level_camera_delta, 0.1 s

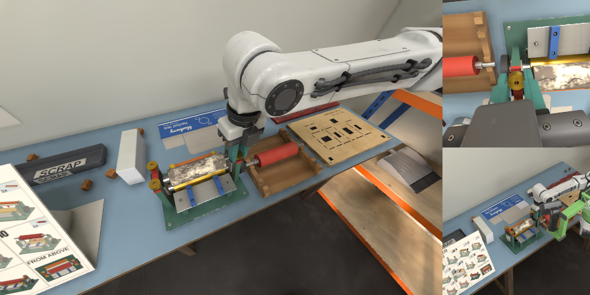R 45 316 245, 0 100 0, -88 0 -48, 24. Base. Head -25 50. Camera 479, 0 76 64, 100 0 0

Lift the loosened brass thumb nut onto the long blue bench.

R500497498500443500476 B500500500
